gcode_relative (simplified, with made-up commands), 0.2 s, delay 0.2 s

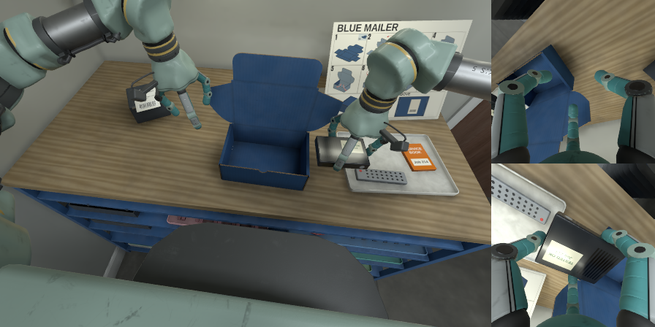R 474 -197 988, 0 0 -100, -5 100 0, 93, tips 0 -54 146, 49 28 147, -46 26 146. L 491 189 1057, 5 -14 -99, 5 99 -14, 74, tips 0 46 146, 39 -23 146, -39 -22 146. Base. Head 7 55. Camera 98 9 1430, 57 7 -82, 13 -99 0

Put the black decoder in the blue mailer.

T1 G91 G1 X6.4 Y47.9 Z-1.3 A-0.2 B0.1 C-1.3 S78.0
T2 G91 G1 X0.0 Y0.0 Z0.0 A0.0 B0.0 C0.0 S74.4
